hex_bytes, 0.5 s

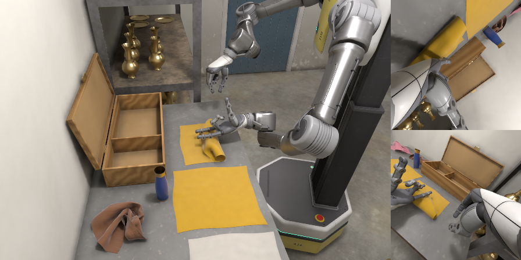R 89 609 1074, -2 98 -19, -94 -9 -33, 7, tips 16 34 134, 16 68 135, 7 47 80, -11 44 71. L 59 605 870, -75 -66 -5, 65 -75 12, 104, tips 6 31 124, 30 -150 110, 6 -38 78, -19 -156 106. Base. Camera 742, 0 61 79, 100 0 0

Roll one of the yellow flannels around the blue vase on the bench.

8017FC7FD800800800EE08008008008008008008008008008008008007FE7D68408008008000008008008008007E47EB800800800800800800800800800
